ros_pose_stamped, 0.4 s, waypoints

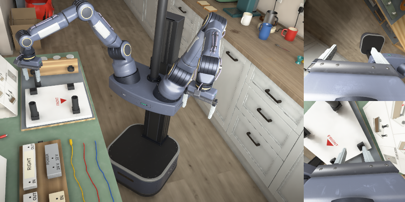R 515 -420 1000, 0 0 -100, 40 -92 0, 50. L 356 416 1114, 0 0 -100, 0 -100 0, 110. Base. Camera 1268 657 1879, -69 -35 -63, -51 85 9
right_pose: {position: {x: 0.5149, y: -0.4197, z: 0.9996}, orientation: {x: 0.979, y: 0.205, z: 0.002, w: 0.000}}
right_gripper: {position: 0.0498}
left_pose: {position: {x: 0.3556, y: 0.4159, z: 1.1144}, orientation: {x: 1.000, y: 0.000, z: -0.001, w: 0.000}}
left_gripper: {position: 0.1100}
base: {forward: 0.0000, left: 0.0000, turn_left: 0.000}

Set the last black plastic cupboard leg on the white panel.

right_pose: {position: {x: 0.4247, y: -0.5121, z: 0.9647}, orientation: {x: 0.988, y: 0.152, z: -0.001, w: 0.000}}
left_pose: {position: {x: 0.3555, y: 0.4155, z: 1.1146}, orientation: {x: 1.000, y: 0.000, z: 0.000, w: 0.000}}
